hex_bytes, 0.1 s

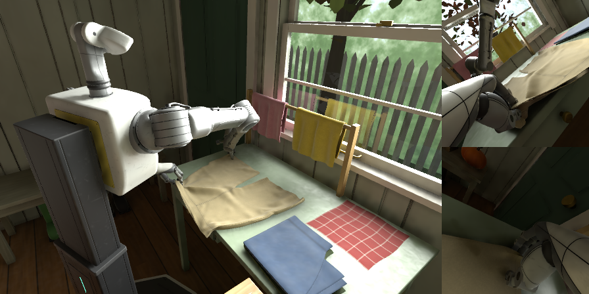R 44 781 1378, 14 99 3, -15 -1 99, 41, tips 15 29 133, 24 84 135, 7 89 135, -11 92 131. L -232 759 1072, 39 92 11, -89 40 -23, 0, tips 20 -55 129, 23 -68 137, 5 -60 134, -11 -57 132. Base. Camera 1598, -1 46 89, 100 2 0

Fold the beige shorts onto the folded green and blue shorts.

8008008008008008003967F67CA7F9804814800800800800800800800800800800800800800FFF800800800800800800800800800800800800800800800
